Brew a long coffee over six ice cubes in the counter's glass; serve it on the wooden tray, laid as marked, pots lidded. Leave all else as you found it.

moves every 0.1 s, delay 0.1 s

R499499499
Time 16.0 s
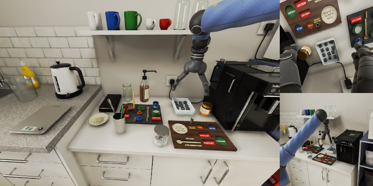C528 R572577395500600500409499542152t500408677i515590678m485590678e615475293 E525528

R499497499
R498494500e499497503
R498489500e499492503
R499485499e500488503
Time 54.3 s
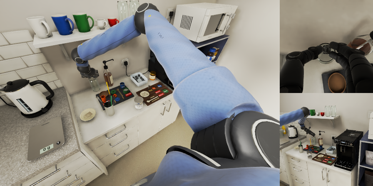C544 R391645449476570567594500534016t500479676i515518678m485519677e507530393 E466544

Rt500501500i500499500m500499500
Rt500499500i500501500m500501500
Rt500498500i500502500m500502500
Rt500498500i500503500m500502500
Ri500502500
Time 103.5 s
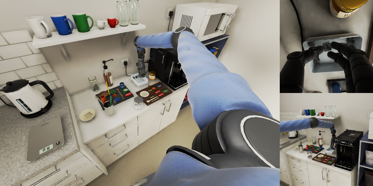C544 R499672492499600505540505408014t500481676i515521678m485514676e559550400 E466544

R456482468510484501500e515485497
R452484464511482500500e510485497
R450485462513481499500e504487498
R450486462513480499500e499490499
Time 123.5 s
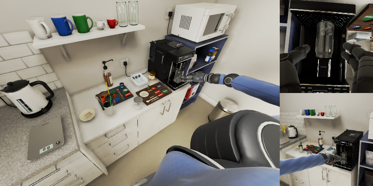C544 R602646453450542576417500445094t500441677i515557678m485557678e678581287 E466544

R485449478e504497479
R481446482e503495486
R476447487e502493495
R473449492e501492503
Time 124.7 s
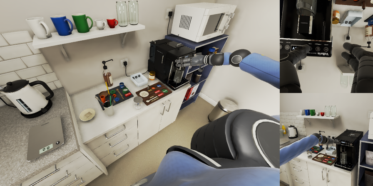C544 R583609450450542575417500445094t500441677i515557678m485557678e679575289 E466544

hold
R498499499
R495499502
R493499504
R494499505
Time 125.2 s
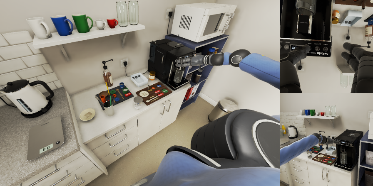C544 R582609450450542575417500445094t500441677i515557678m485557678e679574291 E466544

R495499504
R495498504e498503507
R496498504
R496498504
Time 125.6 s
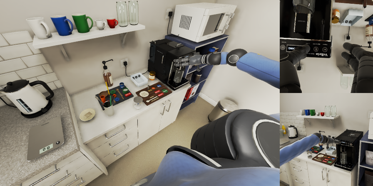C544 R581610452450543576416500445094t500441676i515557678m485557678e678575293 E466544

R496498504
hold
hold
R499498498
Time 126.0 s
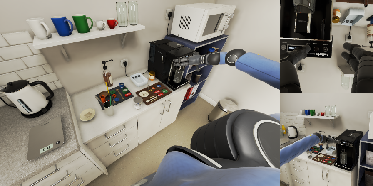C544 R580610453451543576416499446093t500442676i515557678m485557678e678575294 E466544

R502498493
R506499489
R507498488
R505498491
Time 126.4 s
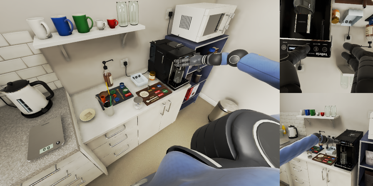C544 R583610450450542576416500445094t500441677i515557678m485557678e679575289 E466544

hold
R499499499500500500500
hold
R499498499
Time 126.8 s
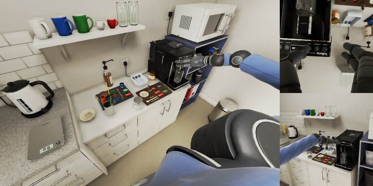C544 R583610449450542576417500445094t500441677i515557678m485557678e679575288 E466544

hold
R499498498t500501500i500499500m500499500
R502499493t500510500i500491500m500491500e501505493
R506499484499500499500t500512500i500488500m500488500e502506485
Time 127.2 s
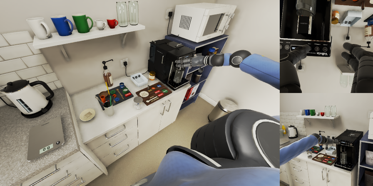C544 R583610448450542576417500445093t500442677i515557678m485557678e679576287 E466544

R500502478498499497500t500511500i500488500m500488500
R488506475497499496500t500511500i500488500m500488500
R471513476495498494500t500511500i500488500m500488500
R456517478494498493500t500512500i500488500m500488500e498490521
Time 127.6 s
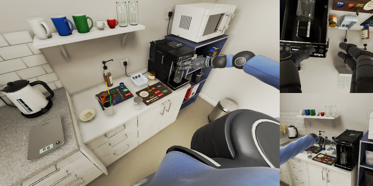C544 R581612439451547574417502444063t500456677i515542678m485542678e680574285 E466544

R446520482493497492500t500512500i500488500m500488500e495488536
R443521485492497491500t500512500i500488500m500488500e491484549
R442521486491497490500t500504499i500497499m500497499e485483560
R440520487491496490500t500510497i500491498m500491498e479484567
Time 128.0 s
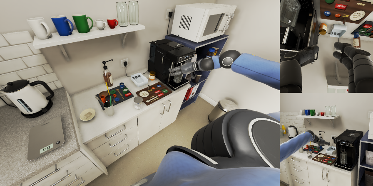C544 R558622431455560566420506440034t500471677i515528678m485528678e676568305 E466544

R443518490491496490500t500503499i500497499m500497499e474485570
R445517492491496490500t500510497i500492498m500492498
R448516493491496491500t500498502i500501501m500501501
R450515493492496491500t500505499i500496499m500496499
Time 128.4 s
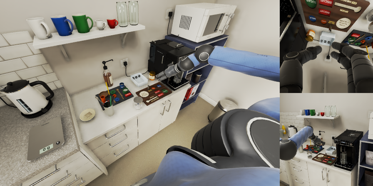C544 R534631427461574555425509435021t500478674i515522676m485522677e662561335 E466544

R452514493492496491500t500498502i500501501m500501501
R452513494492496491500t500497501i500502501m500502501
R452514495491496491500
R452515495491496491500
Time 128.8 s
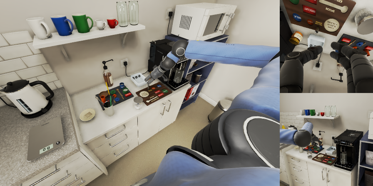C544 R514639424468584543430510429024t500476676i515523678m485523678e641556362 E466544

R452514495492496491500e440491551
R451514495492496492500e437490547
R451514495492496492500e435490542
R449515495492496492500
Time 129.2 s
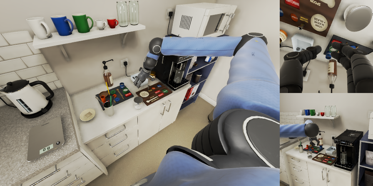C544 R493646422477593530436509424027t500474676i515524678m485524678e613552383 E466544

R447516494491496492500
R446517493491495492500
R446519493492495492500
R444521493492496492500e423504522
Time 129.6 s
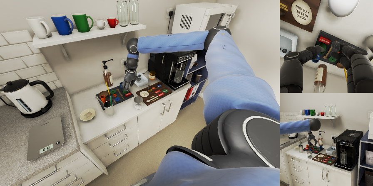C544 R471654420487598516442506418027t500474676i515524678m485524678e582551396 E466544

R444524492492496493500e422501517
R449527492492496494500e426490511
R461527494494496495500e435485505
R478523497496497497500e459497502
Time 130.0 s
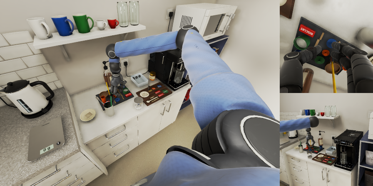C544 R448667416497600503448501415027t500474676i515524678m485524678e549548401 E466544

R492517498498499498500e481508501
R499508498e495506501
hold
hold
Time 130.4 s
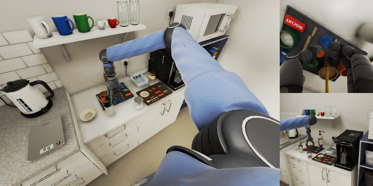C544 R445674416500600500449500414027t500474676i515524678m485524678e544549401 E466544

hold
hold
hold
R501498499
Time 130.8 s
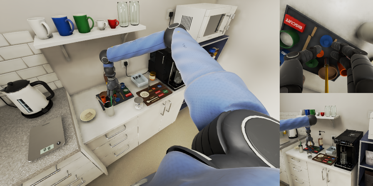C544 R445674416500600500449500414027t500474676i515524678m485524678e544550401 E466544

hold
hold
R500499498
hold
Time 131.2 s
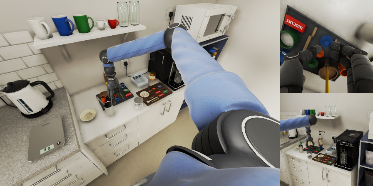C544 R445674416500600500449500414027t500474676i515524678m485524678e544550401 E466544

hold
R502504498
R503511497
R502514498
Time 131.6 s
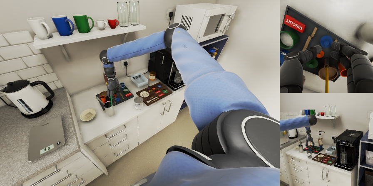C544 R445675416500600500449500414027t500474676i515524678m485524678e545551401 E466544

R500512499
R499506499
hold
R500498498
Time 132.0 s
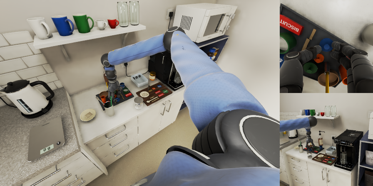C544 R446680415500600500449500414027t500474676i515524678m485524678e544553401 E466544

hold
Rt500503500i500497500m500497500
Rt500510500i500490500m500490500
Rt500502499i500498499m500498499
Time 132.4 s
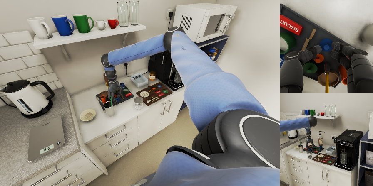C544 R446680415500600500449500414024t500476676i515523678m485523678e544553401 E466544

Rt500505499i500495499m500495499
Rt500507498i500494498m500494498
Rt500508498
Rt500502501i500498501m500497501
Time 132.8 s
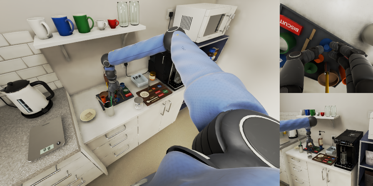C544 R446680415500600500449500414009t500484675i515516677m485515677e544553401 E466544

Rt500498501i500501501m500503501
Rt500501499i500498499m500501500
Rt500504498i500496498m500498499
hold
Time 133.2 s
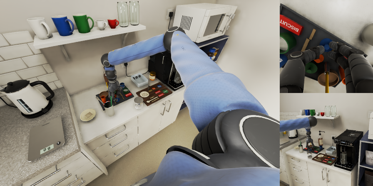C544 R446680415500600500449500414009t500484675i515516677m485515677e544553401 E466544

Rt500505499i500496499m500497499
Ri500495499
hold
Ri500494498m500498500
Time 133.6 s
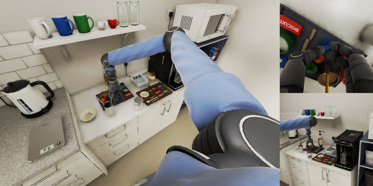C544 R446680415500600500449500414006t500485675i515516678m485512676e544553401 E466544

hold
Rt500505498
Ri500493498
hold
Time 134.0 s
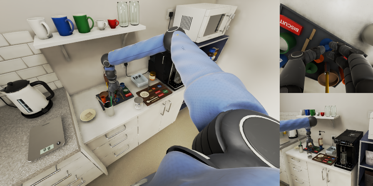C544 R446680415500600500449500414005t500485675i515516678m485511676e544553401 E466544

hold
hold
hold
hold
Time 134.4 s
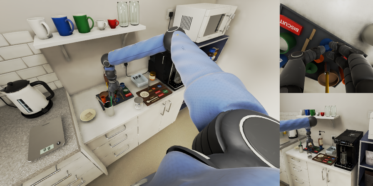C544 R446680415500600500449500414005t500485675i515516678m485510676e544553401 E466544

hold
hold
hold
hold
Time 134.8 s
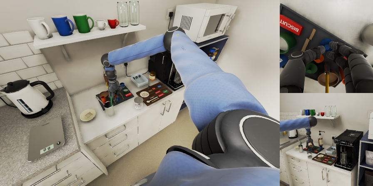C544 R446680415500600500449500414005t500485675i515516678m485510676e544553401 E466544

hold
hold
hold
hold
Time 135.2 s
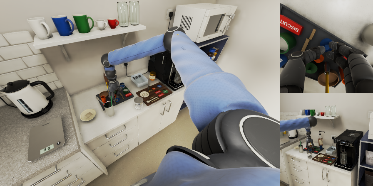C544 R446680415500600500449500414005t500485675i515516678m485510676e544553401 E466544

hold
hold
hold
hold
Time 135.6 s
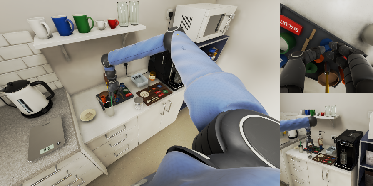C544 R446680415500600500449500414005t500485675i515516678m485510676e544553401 E466544

hold
hold
hold
hold
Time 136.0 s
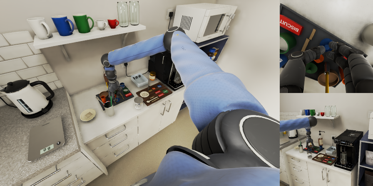C544 R446680415500600500449500414005t500485675i515516678m485510676e544553401 E466544

hold
hold
hold
hold
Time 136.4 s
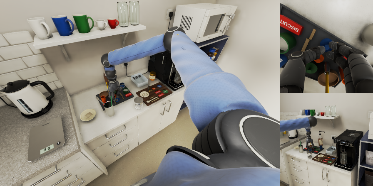C544 R446680415500600500449500414005t500485675i515516678m485510676e544553401 E466544

hold
hold
hold
hold
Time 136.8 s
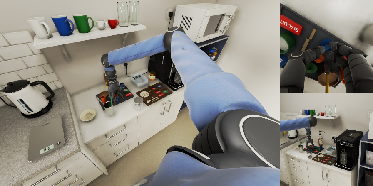C544 R446680415500600500449500414005t500485675i515516678m485510676e544553401 E466544

hold
hold
hold
hold
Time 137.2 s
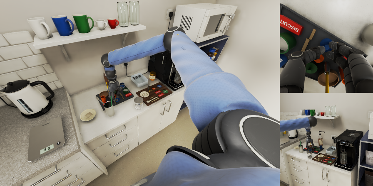C544 R446680415500600500449500414005t500485675i515516678m485510676e544553401 E466544

hold
hold
hold
hold
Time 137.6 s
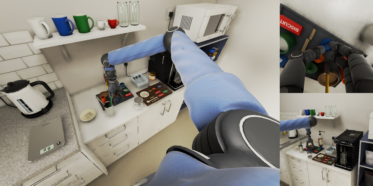C544 R446680415500600500449500414005t500485675i515516678m485510676e544553401 E466544

hold
hold
hold
hold
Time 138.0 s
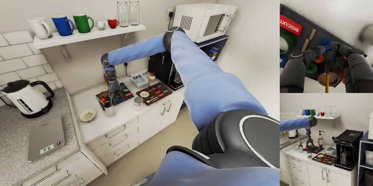C544 R446680415500600500449500414005t500485675i515516678m485510676e544553401 E466544

hold
hold
hold
hold
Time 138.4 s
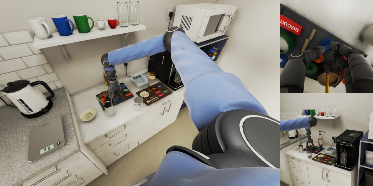C544 R446680415500600500449500414005t500485675i515516678m485510676e544553401 E466544

hold
hold
Rt500504499i500492497
hold
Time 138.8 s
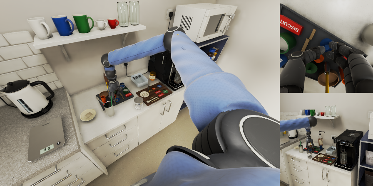C544 R446680415500600500449500414005t500485675i515516678m485510676e544553401 E466544

hold
hold
hold
hold
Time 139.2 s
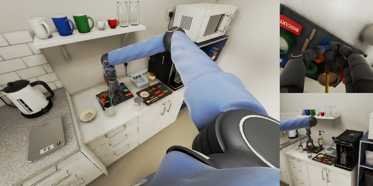C544 R446680415500600500449500414005t500485676i515515678m485510676e544553401 E466544

hold
hold
hold
hold
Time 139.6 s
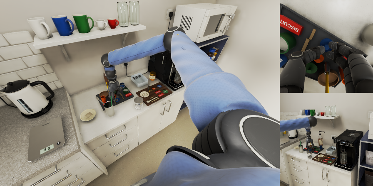C544 R446680415500600500449500414005t500485676i515515678m485510676e544553401 E466544

hold
hold
hold
hold
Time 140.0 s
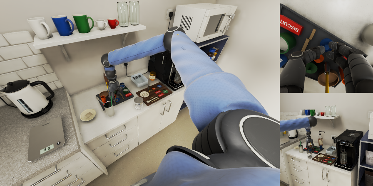C544 R446680415500600500449500414005t500485676i515515678m485510676e544553401 E466544

hold
hold
hold
hold
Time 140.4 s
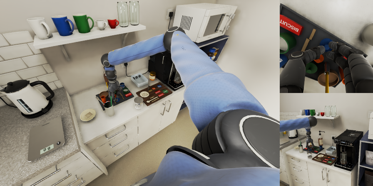C544 R446680415500600500449500414005t500485676i515515678m485510676e544553401 E466544

hold
hold
hold
hold
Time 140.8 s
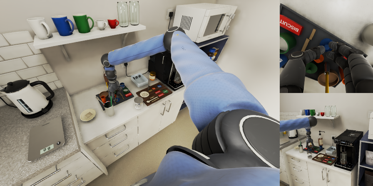C544 R446680415500600500449500414005t500485676i515515678m485510676e544553401 E466544

hold
hold
hold
hold
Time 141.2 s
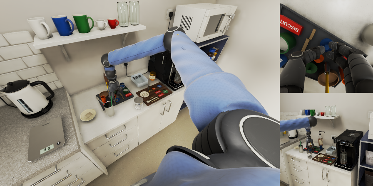C544 R446680415500600500449500414005t500485676i515515678m485510676e544553401 E466544

hold
hold
hold
hold
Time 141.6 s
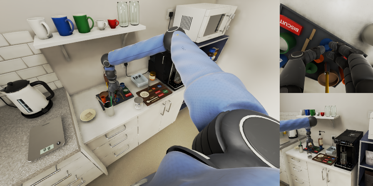C544 R446680415500600500449500414005t500485676i515515678m485510676e544553401 E466544

hold
hold
hold
hold
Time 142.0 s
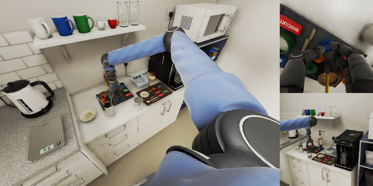C544 R446680415500600500449500414005t500485676i515515678m485510676e544553401 E466544

hold
hold
hold
hold
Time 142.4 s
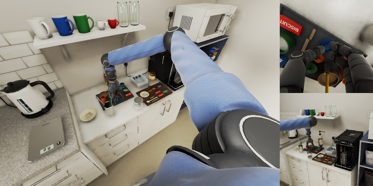C544 R446680415500600500449500414005t500485676i515515678m485510676e544553401 E466544

hold
hold
hold
hold
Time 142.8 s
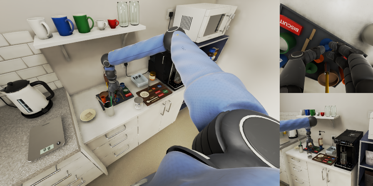C544 R446680415500600500449500414005t500485676i515515678m485510676e544553401 E466544

hold
hold
hold
hold
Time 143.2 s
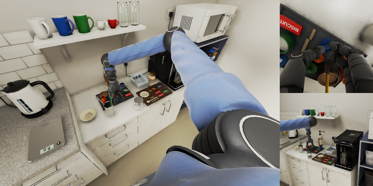C544 R446680415500600500449500414005t500485676i515515678m485510676e544553401 E466544

hold
hold
hold
hold
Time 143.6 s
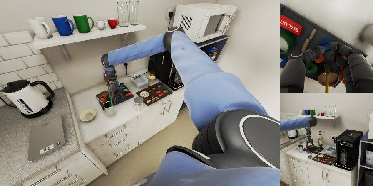C544 R446680415500600500449500414005t500485676i515515678m485510676e544553401 E466544

hold
hold
hold
hold
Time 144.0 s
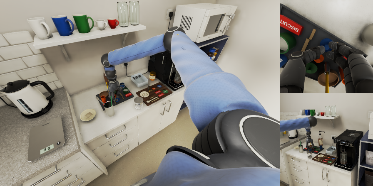C544 R446680415500600500449500414005t500485676i515515678m485510676e544553401 E466544

hold
hold
hold
hold
